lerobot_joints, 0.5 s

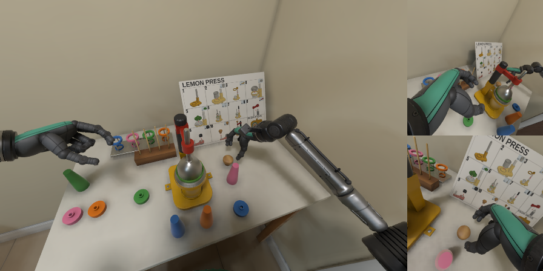R joints 30 39 -23 109 47 -72 23, 527 -162 85, -7 23 -97, 97 24 -1, 61, tips 15 9 125, 23 85 125, 6 85 125, -10 40 66, -21 39 59. L joints 102 101 -100 126 134 -37 8, 410 222 248, -12 -80 -59, -99 16 -2, 50, tips 15 -14 124, 24 -79 125, 6 -79 125, -10 -40 66, -21 -39 59. Torso joints 227. Base. Camera 150 -7 523, 73 -7 -68, -8 -100 1
{"right_j1.pos": 30.2, "right_j2.pos": 38.8, "right_j3.pos": -23.2, "right_j4.pos": 109.4, "right_j5.pos": 46.6, "right_j6.pos": -71.7, "right_j7.pos": 22.8, "right_grip.pos": 64, "right_thumb_x.pos": 14.8, "right_thumb_y.pos": 8.7, "right_thumb_z.pos": 124.5, "right_index_x.pos": 23.4, "right_index_y.pos": 85.2, "right_index_z.pos": 125.3, "right_middle_x.pos": 6.5, "right_middle_y.pos": 85.1, "right_middle_z.pos": 124.9, "right_ring_x.pos": -9.7, "right_ring_y.pos": 39.9, "right_ring_z.pos": 66.1, "right_little_x.pos": -21.4, "right_little_y.pos": 39.4, "right_little_z.pos": 59.2, "left_j1.pos": 102.1, "left_j2.pos": 101.4, "left_j3.pos": -99.7, "left_j4.pos": 126.0, "left_j5.pos": 134.4, "left_j6.pos": -37.5, "left_j7.pos": 8.1, "left_grip.pos": 52, "left_thumb_x.pos": 14.9, "left_thumb_y.pos": -14.4, "left_thumb_z.pos": 124.3, "left_index_x.pos": 23.7, "left_index_y.pos": -78.8, "left_index_z.pos": 125.3, "left_middle_x.pos": 6.4, "left_middle_y.pos": -79.3, "left_middle_z.pos": 125.3, "left_ring_x.pos": -9.8, "left_ring_y.pos": -40.5, "left_ring_z.pos": 65.9, "left_little_x.pos": -21.0, "left_little_y.pos": -38.8, "left_little_z.pos": 59.4, "t1.pos": 227.1, "forward.pos": 0.0, "left.pos": 0.0, "turn_left.pos": 0.0}

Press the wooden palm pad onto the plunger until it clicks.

{"right_j1.pos": 30.3, "right_j2.pos": 38.9, "right_j3.pos": -23.1, "right_j4.pos": 109.6, "right_j5.pos": 46.7, "right_j6.pos": -71.9, "right_j7.pos": 22.9, "right_grip.pos": 64, "right_thumb_x.pos": 15.0, "right_thumb_y.pos": 8.8, "right_thumb_z.pos": 124.5, "right_index_x.pos": 23.4, "right_index_y.pos": 85.4, "right_index_z.pos": 125.3, "right_middle_x.pos": 6.4, "right_middle_y.pos": 85.2, "right_middle_z.pos": 125.0, "right_ring_x.pos": -9.7, "right_ring_y.pos": 39.9, "right_ring_z.pos": 66.2, "right_little_x.pos": -20.9, "right_little_y.pos": 39.6, "right_little_z.pos": 58.4, "left_j1.pos": 103.2, "left_j2.pos": 103.8, "left_j3.pos": -102.9, "left_j4.pos": 126.9, "left_j5.pos": 134.7, "left_j6.pos": -35.8, "left_j7.pos": 9.6, "left_grip.pos": 52, "left_thumb_x.pos": 15.0, "left_thumb_y.pos": -15.1, "left_thumb_z.pos": 124.3, "left_index_x.pos": 23.6, "left_index_y.pos": -79.3, "left_index_z.pos": 125.3, "left_middle_x.pos": 6.4, "left_middle_y.pos": -79.4, "left_middle_z.pos": 125.5, "left_ring_x.pos": -9.8, "left_ring_y.pos": -40.5, "left_ring_z.pos": 65.2, "left_little_x.pos": -21.4, "left_little_y.pos": -39.5, "left_little_z.pos": 59.0, "t1.pos": 226.5, "forward.pos": -0.1, "left.pos": 0.0, "turn_left.pos": 0.0}
